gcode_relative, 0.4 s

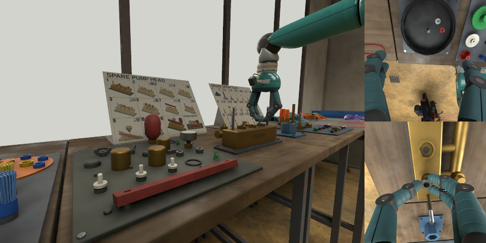R 450 -586 86, 4 0 -100, 100 0 4, 10, tips 0 -15 145, 12 13 146, -12 13 147. L 400 484 192, 0 0 -100, 0 -100 0, 126, tips 0 75 145, 12 -74 147, -12 -74 147. Base. Head -34 6. Camera 162 -52 126, 82 -56 -10, -57 -82 0

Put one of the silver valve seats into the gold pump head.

T1 G91 G1 X2.6 Y-1.7 Z-1.1 A0.0 B0.0 C0.0 S0.0
